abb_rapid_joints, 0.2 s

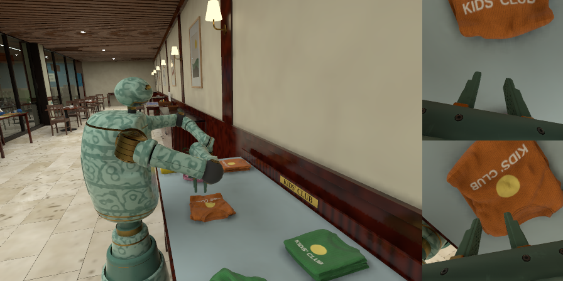R joints 76 17 -88 111 107 -114 63, 365 -18 119, 1 0 -100, 92 -39 1, 38. L joints 99 35 -112 106 109 -82 -18, 449 156 117, 0 0 -100, -92 38 0, 38. Torso joints 333. Base. Camera 125 -1171 659, 25 94 -23, 97 -26 -3
T_ROB_R: MoveAbsJ [76.1,17.2,-88.3,111.0,106.8,-113.8,63.3], vmax, fine, tool0;
T_ROB_R: g_MoveTo 37.9;
T_ROB_L: MoveAbsJ [98.8,35.2,-112.2,105.8,108.9,-82.3,-17.8], vmax, fine, tool0;
T_ROB_L: g_MoveTo 38.2;
Set_torso [333.4];
Set_base [0.0,0.0,0.0];

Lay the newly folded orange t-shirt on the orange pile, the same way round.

T_ROB_R: MoveAbsJ [75.8,15.4,-89.1,111.2,106.5,-114.1,74.1], vmax, fine, tool0;
T_ROB_L: MoveAbsJ [97.3,34.1,-110.6,102.8,108.9,-82.7,-27.8], vmax, fine, tool0;
Set_base [0.2,0.2,0.0];
